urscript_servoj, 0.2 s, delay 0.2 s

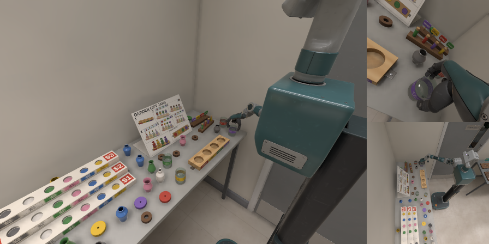R joints -6 40 23 70 61 -52 -38, 425 -546 65, 0 1 -100, 100 -2 0, 62, tips 15 8 125, 24 85 126, 7 85 126, -10 40 66, -21 39 60. Torso joints 912. Base. Camera 9 539 780, 54 -65 -53, -76 -65 3
servoj([-0.1047, 0.6918, 0.4000, 1.2258, 1.0708, -0.9099, -0.6625])
rq_move(90)
set_thumb([0.015, 0.008, 0.125])
set_index([0.024, 0.085, 0.126])
set_middle([0.007, 0.085, 0.126])
set_ring([-0.010, 0.040, 0.066])
set_little([-0.021, 0.039, 0.060])
set_torso([0.912])
set_base([0.000, 0.000, 0.0000])

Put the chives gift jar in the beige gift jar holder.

servoj([-0.1056, 0.6910, 0.4002, 1.2281, 1.0691, -0.9085, -0.6613])
rq_move(116)
set_thumb([0.015, 0.013, 0.124])
set_index([0.024, 0.081, 0.126])
set_middle([0.007, 0.080, 0.126])
